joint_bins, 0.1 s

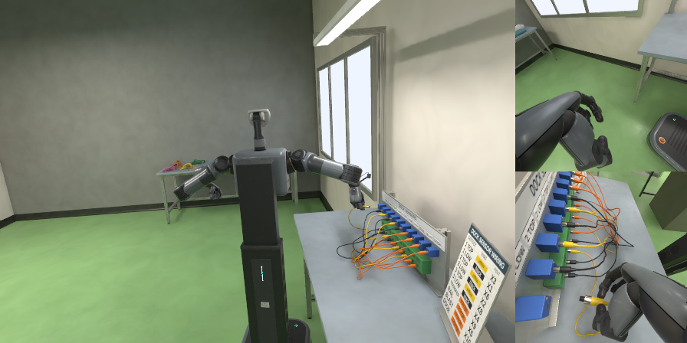R joints -58 64 32 132 65 -94 -144, 218 -554 178, 32 -37 -87, -85 30 -44, 2, tips 17 32 108, 25 56 109, 6 45 63, -14 43 57. L joints -20 58 19 120 80 -84 -2, 380 412 195, -38 -16 -91, -89 35 31, 13, tips 18 -26 108, 26 -67 108, 6 -44 75, -13 -41 67. Torso joints 810. Base. Camera -1665 -356 849, 95 21 -22, 20 -98 -9

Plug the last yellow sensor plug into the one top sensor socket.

130 123 128 125 121 128 113 0 128 128 128 129 130 129 128 128 128 128 128 128 128 128 129 128 128 128 128 35 128 128 128 128 128 128 128 128 128 128 128 128 127 128 128 128
